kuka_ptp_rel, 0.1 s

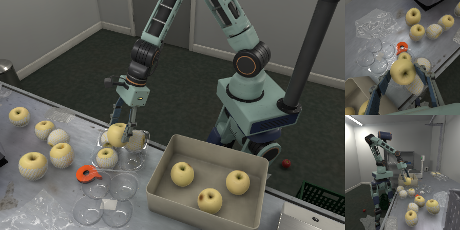R joints 53 37 74 119 118 -37 40, 544 68 169, 40 11 -91, 29 -96 1, 77. Torso joints 433. Camera 575 754 845, -22 -70 -68, -95 30 0

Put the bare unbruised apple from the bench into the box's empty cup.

PTP_REL {A1 -1.81, A2 -0.03, A3 -1.24, A4 0.99, A5 -1.45, A6 1.10, A7 1.34}
GRIP(72.9)
